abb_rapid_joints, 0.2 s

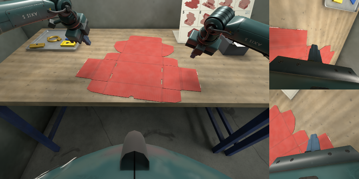R joints 86 46 -83 87 -116 76 -107, 618 -272 861, 48 -8 -87, -45 -88 -16, 0. L joints 100 32 -103 62 -89 60 -71, 689 225 887, 47 -10 -88, 85 -20 48, 0. Torso joints 263. Base. Head 0 48. Camera 108 0 1189, 67 0 -74, 0 -100 0
T_ROB_R: MoveAbsJ [85.9,45.7,-82.9,87.4,-116.2,75.8,-107.1], vmax, fine, tool0;
T_ROB_R: g_MoveTo 0.0;
T_ROB_L: MoveAbsJ [99.7,31.8,-102.7,62.3,-88.8,59.9,-71.1], vmax, fine, tool0;
T_ROB_L: g_MoveTo 0.0;
Set_torso [262.5];
Set_base [0.0,0.0,0.0];
Set_head [0.0,47.9];

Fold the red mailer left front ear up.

T_ROB_R: MoveAbsJ [83.1,43.8,-84.0,82.9,-118.1,71.8,-108.1], vmax, fine, tool0;
T_ROB_R: g_MoveTo 0.3;
T_ROB_L: MoveAbsJ [94.4,26.2,-102.6,52.6,-89.8,55.2,-70.7], vmax, fine, tool0;
Set_base [-0.1,-0.1,0.0];
